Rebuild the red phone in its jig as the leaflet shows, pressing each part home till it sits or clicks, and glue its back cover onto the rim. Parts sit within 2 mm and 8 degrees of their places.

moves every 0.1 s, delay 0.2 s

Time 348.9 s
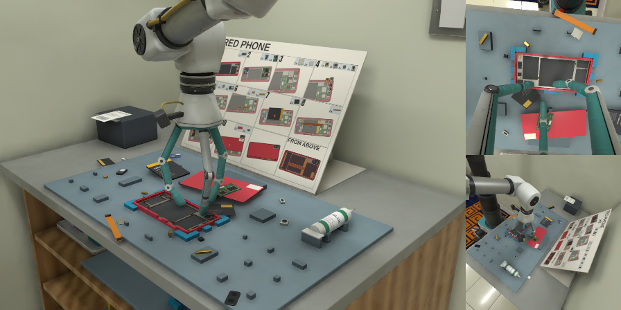C520 R487597445498600496467503594048t500470699i526515699m473515700e513488366

hold
hold
hold
hold
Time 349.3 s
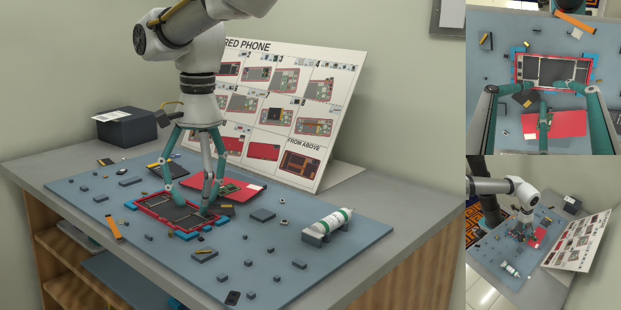C520 R487597445498600496467503594048t500470699i526515699m473515700e513488366

hold
hold
hold
hold
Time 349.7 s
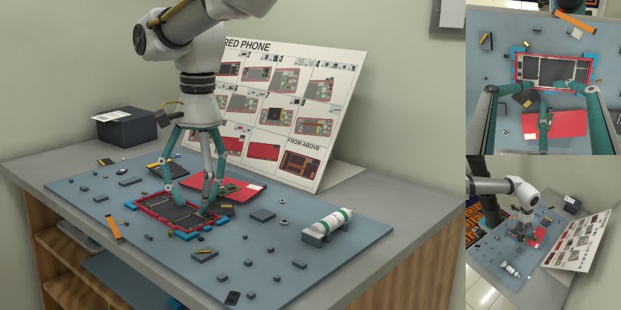C520 R487597445498600496467503594048t500470699i526515699m473515700e513488366

hold
hold
hold
hold
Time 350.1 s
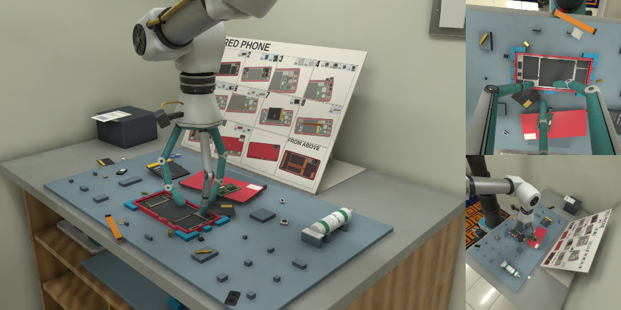C520 R487597445498600496467503594048t500470699i526515699m473515700e513488366

hold
hold
hold
hold
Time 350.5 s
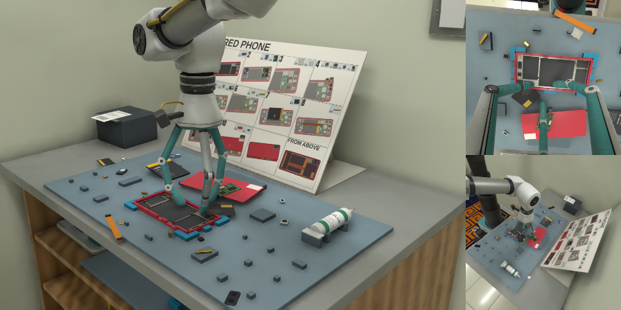C520 R487597445498600496467503594048t500470699i526515699m473515700e513488366

hold
hold
hold
hold
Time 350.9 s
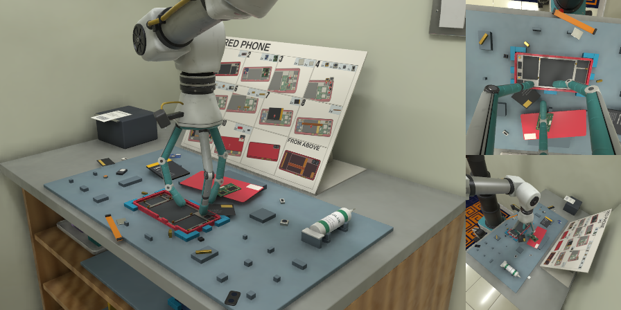C520 R487597445498600496467503594048t500470699i526515699m473515700e513488366

hold
hold
hold
hold
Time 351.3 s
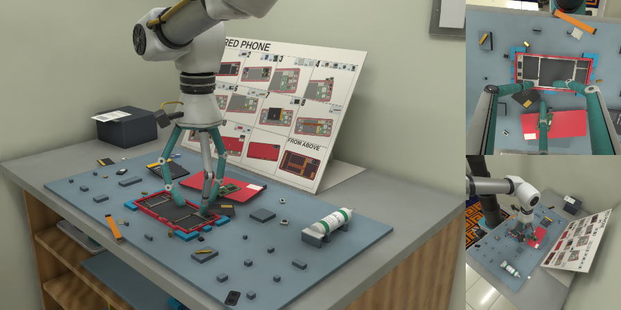C520 R487597445498600496467503594048t500470699i526515699m473515700e513488366

hold
hold
hold
hold
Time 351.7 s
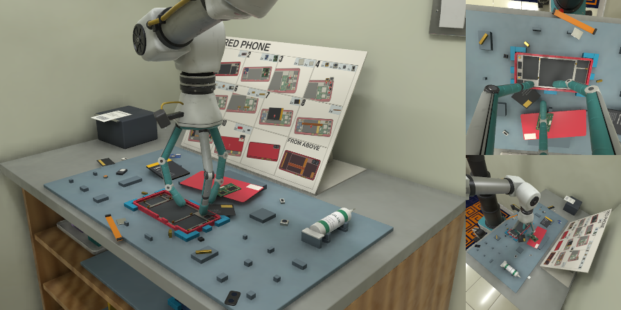C520 R487597445498600496467503594048t500470699i526515699m473515700e513488366

hold
hold
hold
hold
